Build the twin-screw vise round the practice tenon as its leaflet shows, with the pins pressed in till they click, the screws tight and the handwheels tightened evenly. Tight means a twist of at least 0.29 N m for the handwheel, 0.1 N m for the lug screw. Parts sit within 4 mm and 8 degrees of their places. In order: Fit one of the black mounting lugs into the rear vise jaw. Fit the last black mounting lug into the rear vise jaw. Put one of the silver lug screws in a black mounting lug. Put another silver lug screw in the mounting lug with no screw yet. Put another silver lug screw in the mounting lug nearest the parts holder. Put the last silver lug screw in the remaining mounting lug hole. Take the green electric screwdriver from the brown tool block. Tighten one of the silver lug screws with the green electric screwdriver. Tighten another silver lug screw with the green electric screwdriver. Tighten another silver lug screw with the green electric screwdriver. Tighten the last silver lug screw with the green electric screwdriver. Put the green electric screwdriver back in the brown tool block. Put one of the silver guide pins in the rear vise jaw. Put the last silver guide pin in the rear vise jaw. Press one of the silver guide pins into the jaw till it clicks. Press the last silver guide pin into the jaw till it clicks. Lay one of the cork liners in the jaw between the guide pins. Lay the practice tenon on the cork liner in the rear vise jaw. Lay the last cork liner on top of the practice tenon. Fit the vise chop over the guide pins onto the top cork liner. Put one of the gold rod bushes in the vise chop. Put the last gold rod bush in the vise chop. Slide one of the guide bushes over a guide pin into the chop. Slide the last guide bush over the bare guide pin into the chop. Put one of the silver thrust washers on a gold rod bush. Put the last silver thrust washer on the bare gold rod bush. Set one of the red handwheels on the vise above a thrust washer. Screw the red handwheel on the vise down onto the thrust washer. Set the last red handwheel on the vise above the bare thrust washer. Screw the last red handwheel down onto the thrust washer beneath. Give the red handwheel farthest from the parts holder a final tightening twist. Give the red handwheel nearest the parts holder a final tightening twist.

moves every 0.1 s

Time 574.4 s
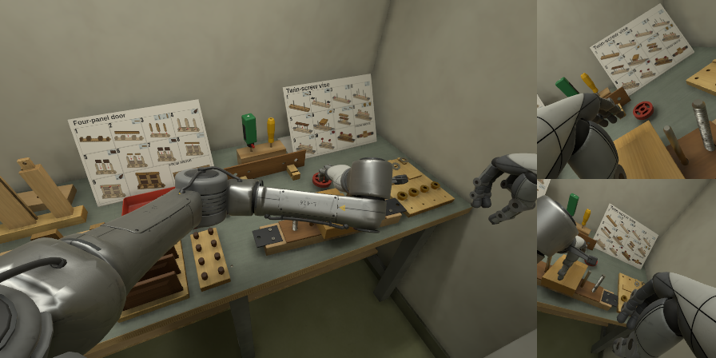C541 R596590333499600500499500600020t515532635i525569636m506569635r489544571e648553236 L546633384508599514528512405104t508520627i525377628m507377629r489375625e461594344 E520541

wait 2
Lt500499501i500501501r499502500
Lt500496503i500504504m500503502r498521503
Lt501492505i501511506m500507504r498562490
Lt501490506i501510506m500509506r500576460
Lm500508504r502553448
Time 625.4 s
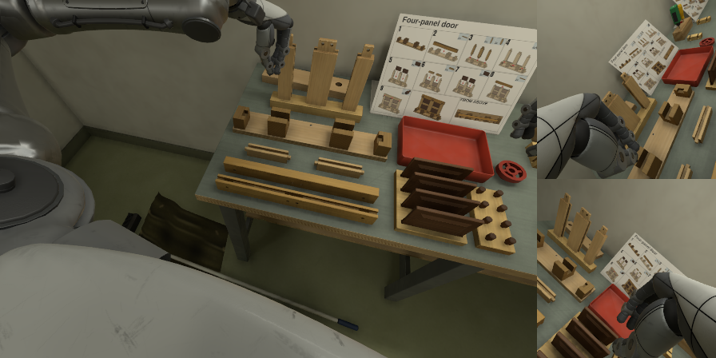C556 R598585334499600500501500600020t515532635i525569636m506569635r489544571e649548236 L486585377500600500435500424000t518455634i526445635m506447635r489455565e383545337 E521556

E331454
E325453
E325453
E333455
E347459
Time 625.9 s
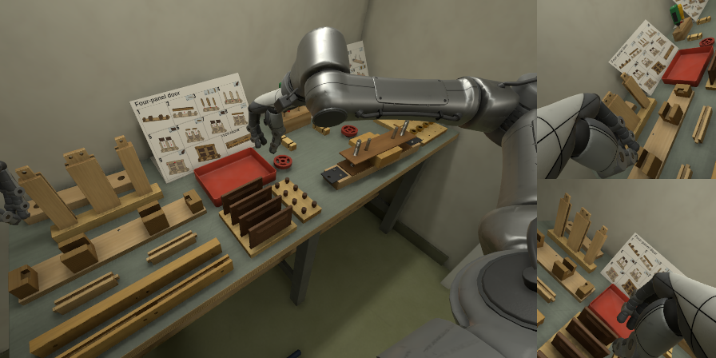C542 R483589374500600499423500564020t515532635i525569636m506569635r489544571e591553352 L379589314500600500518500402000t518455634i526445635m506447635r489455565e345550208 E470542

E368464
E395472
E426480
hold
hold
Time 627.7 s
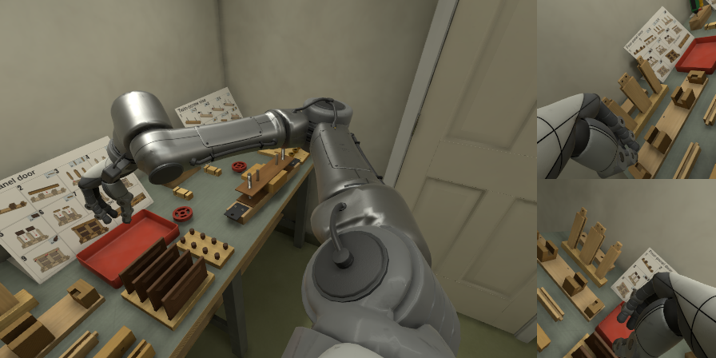C535 R419592351500600499402500521020t515532635i525569636m506569635r489544571e525555380 L354592250500600500561500421000t518455634i526445635m506447635r489455565e372552140 E443534

B504514561
B504516567
B504517573
B505518577
B505519581
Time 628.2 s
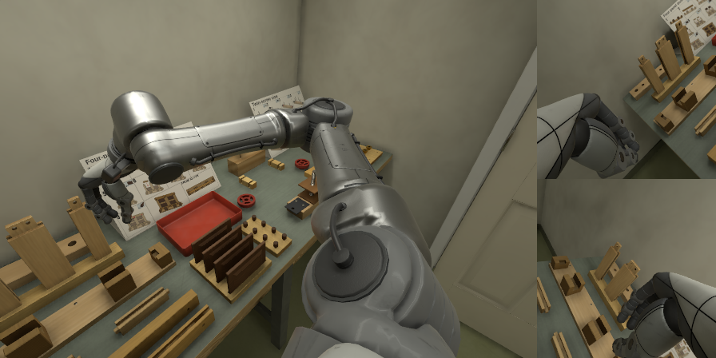C535 R419592351500600499402500521020t515532635i525569636m506569635r489544571e525555381 L355592250500600500561500421000t518455634i526445635m506447635r489455565e372552140 E443534

B505520584
B505520587
B506520588
B506521589
B505521588
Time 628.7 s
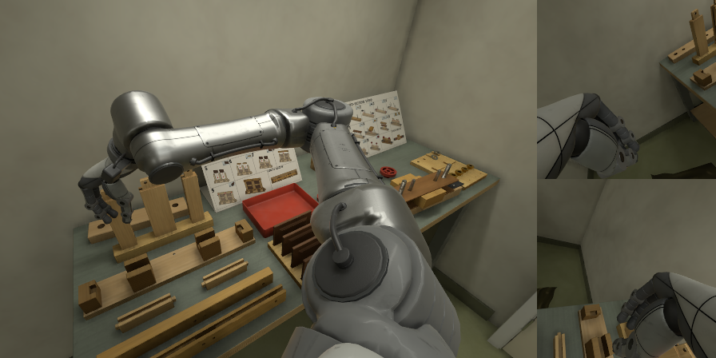C535 R419592351500600499402500521020t515532635i525569636m506569635r489544571e520555380 L355592250500600500561500421000t518455634i526445635m506447635r489455565e374552135 E443534

B505521588
B505520585
B505519582
B505518578
B505517575
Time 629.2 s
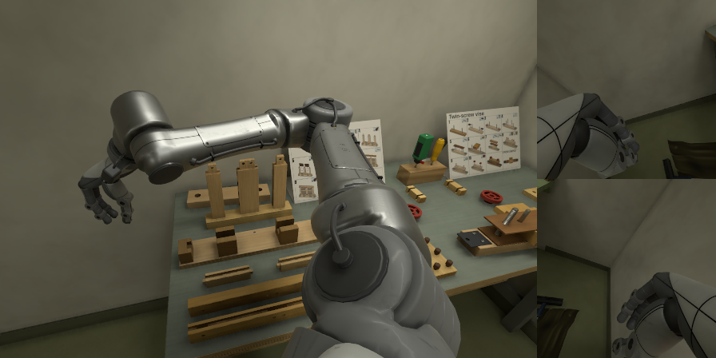C535 R419592351500600499402501521020t515532635i525569636m506569635r489544571e526555381 L355592250500600500561500421000t518455634i526445635m506447635r489455565e373552140 E443534

B504516569
B504515563
B504513556
B503511549
B502509541
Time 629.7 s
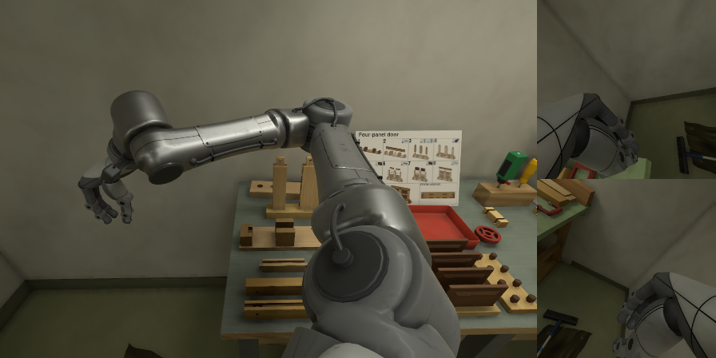C535 R419592351500600499402501521020t515532635i525569636m506569635r489544571e526555381 L355592250500600500561500421000t518455634i526445635m506447635r489455565e373552140 E443534

B502508533
B502506524
B502504516
hold
hold
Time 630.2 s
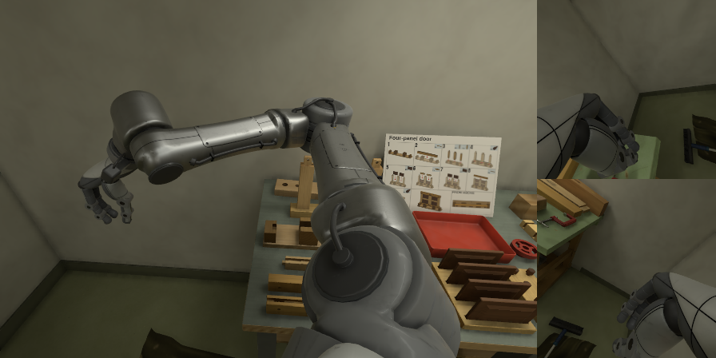C535 R419592351500600499402500521020t515532635i525569636m506569635r489544571e526555381 L355592250500600500561500421000t518455634i526445635m506447635r489455565e373552141 E443534

hold
hold
hold
hold
hold
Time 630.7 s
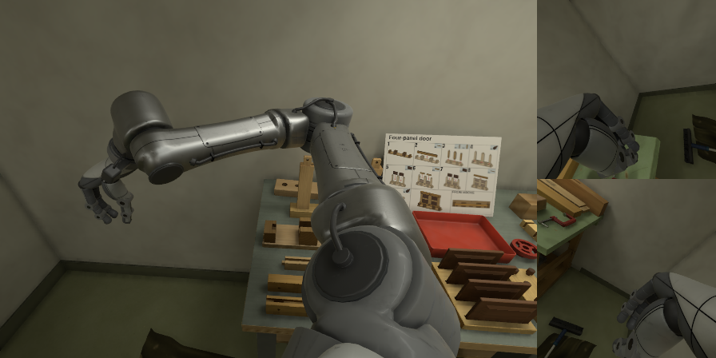C535 R419592351500600499402500521020t515532635i525569636m506569635r489544571e525555381 L355592250500600500561500421000t518455634i526445635m506447635r489455565e372552140 E443534

R501504499e498506500 L501503499e499506501
R501511499e498513500 L501511500e499513502
R501520499e498521500 L501520500e499521502
R501525500e499526500 L501526500e499526502
R501527500e499528500 L501527499e500527501
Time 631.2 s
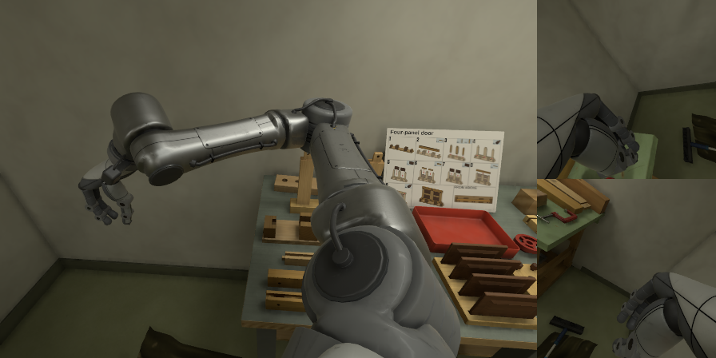C535 R419592351500600499402500521020t515532635i525569636m506569635r489544571e525555381 L354592250500600500561500421000t518455634i526445635m506447635r489455565e372552140 E443534

R501525500e498527500 L501525499e499527501
R501520499e498522500 L501520499e499523501
R501511499e497515501 L501511499e499517502
Le499509501
hold
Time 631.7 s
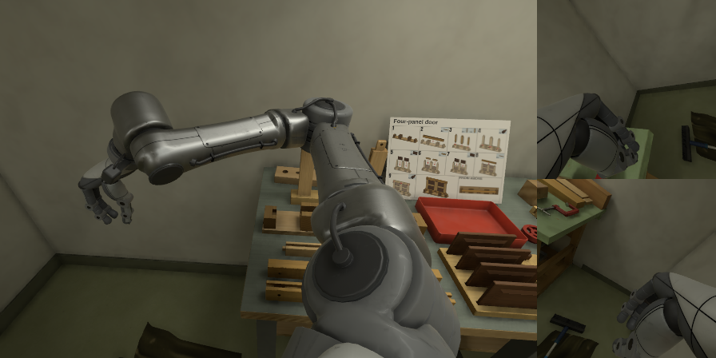C535 R419591351500600499402500521020t515532635i525569636m506569635r489544571e525555381 L355592250500600500561500421000t518455634i526445635m506447635r489455565e373552140 E443534

hold
hold
hold
R508502510501504498500t500498500i500502500m500503500 L501500500
R516503522503509496500t499494500i500506500m500506500
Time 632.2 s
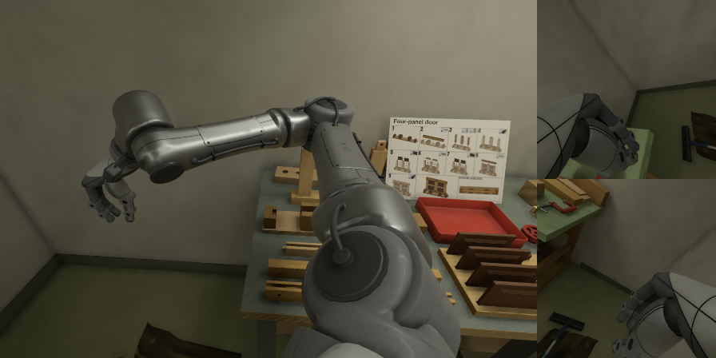C535 R421592354502600500403502525023t515531635i525570636m506571635r489544571e526554381 L355592250500600500561500421000t518455634i526445635m506447635r489455565e373552140 E443534

R523504533505513494500t499491499i500509500m500509500
R527504538505515493500t498489499i500511500m500510500
R529505541505517492500t498489500i500511500m500511500
R529506543506517491500t498489500i500511500m500511500
R529506544507517491500t498489500i500511500m500511500
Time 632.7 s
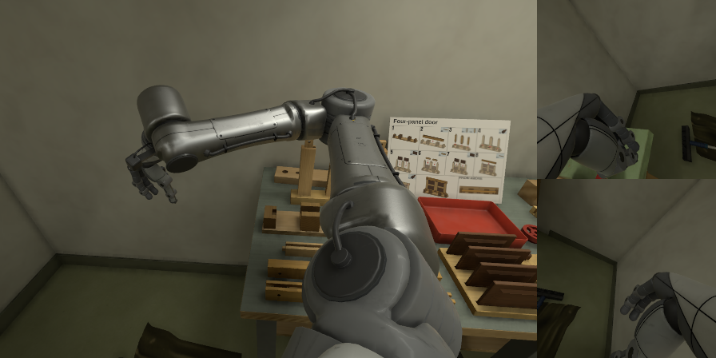C535 R435595374516599506414510551055t513515634i525587636m507587635r489544571e535550380 L355592250500600500561500421000t518455634i526445635m506447635r489455565e372552140 E443534

R530506544507517491500t498489500i500511500m500511500
R530505544506518491500t498489500i500511500m500511500
R530505544506518491500t498489500i500511500m500511500
R530506544507517491500t498489500i500511500m500511500
R530507544507517491500t498490500i500509500m500510500
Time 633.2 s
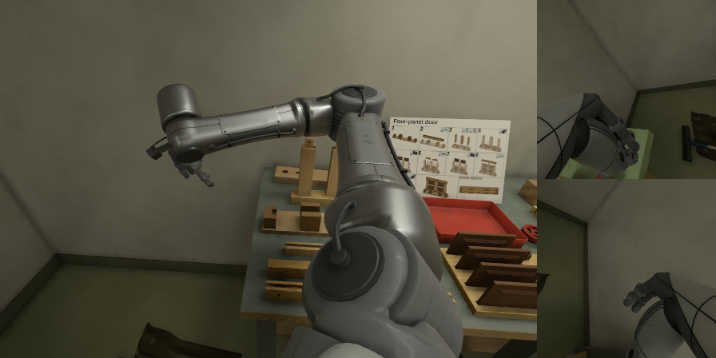C535 R450598397533594509436515575090t510498634i525605636m507604635r489544571e540548379 L355592250500600500561500421000t518455634i526445635m506447635r489455565e372552140 E443534

R529507544506517491500e498499500
R529506545507518491500e497500501
R529505545507517491500e493506502
R530506544507517492500e494508502
R530507544507517492500e492508502
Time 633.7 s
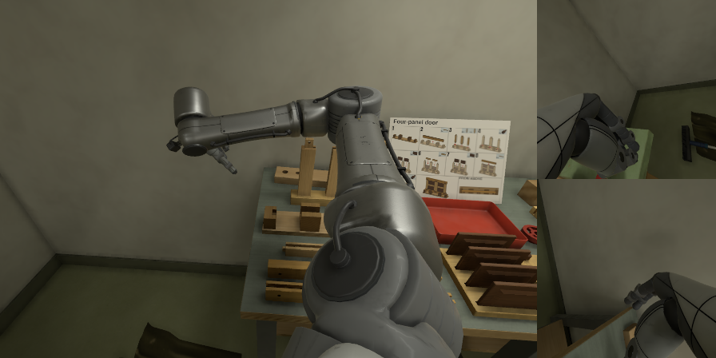C535 R466602420548587505464514592099t509493634i525608636m507609635r489544571e539549379 L355592250500600500561500421000t518455634i526445635m506447635r489455565e372552140 E443534

R530507544507517491500
R529506544506517491500
R529506545506517491500
R529506545507517491500
R530507544507517491500
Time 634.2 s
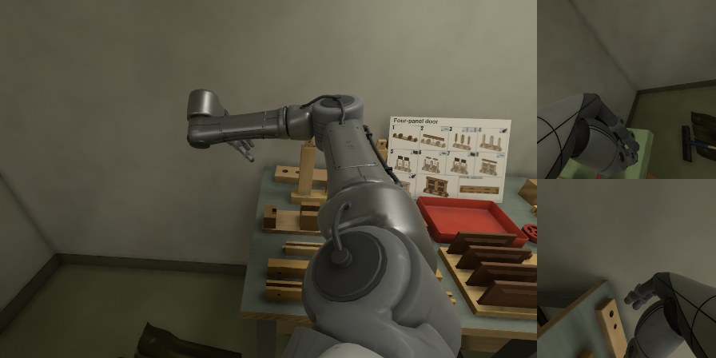C535 R481604443561579496496508600099t509493634i525608636m507609635r489544571e532553380 L355591250500600500561500421000t518455634i526445635m506447635r489455565e372552140 E443534

R530508540507516491500
R530510535507514492500
R530510528505510494500
R530511523503505497500e493507501
R531512519e504504500
